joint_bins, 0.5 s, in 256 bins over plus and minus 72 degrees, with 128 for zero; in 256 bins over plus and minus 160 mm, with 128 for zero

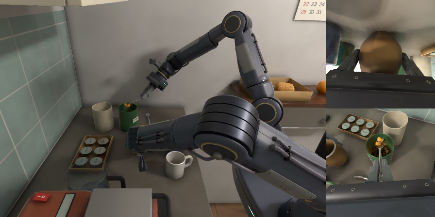R joints 33 22 -9 91 48 48 76, 529 -435 152, 66 36 -66, 48 -88 0, 7. L joints -19 66 13 74 31 32 -92, 520 -215 50, 0 -76 -65, 100 0 0, 90. Torso joints 558. Camera 479 435 563, -5 -88 -48, -100 3 3

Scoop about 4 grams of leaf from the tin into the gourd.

128 126 128 128 128 129 129 1 128 128 128 128 128 128 128 191 128
